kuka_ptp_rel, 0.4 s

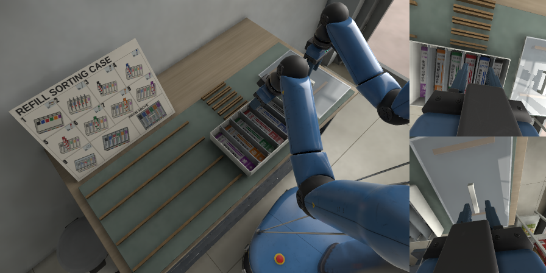R joints 24 3 107 0 -111 -16, 418 -363 87, 0 0 -100, -12 -99 0, 34. L joints -44 15 94 -12 -92 34, 476 -107 112, 35 -6 -93, -15 -99 1, 44. Torso joints 709. Base. Camera 246 395 830, 35 -34 -87, -76 -65 -5

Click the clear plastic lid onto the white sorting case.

R: PTP_REL {A1 -0.80, A2 0.65, A3 -1.13, A4 -0.29, A5 0.18, A6 0.64}
L: PTP_REL {A1 13.75, A2 -6.88, A3 10.24, A4 6.20, A5 -6.99, A6 -13.26}
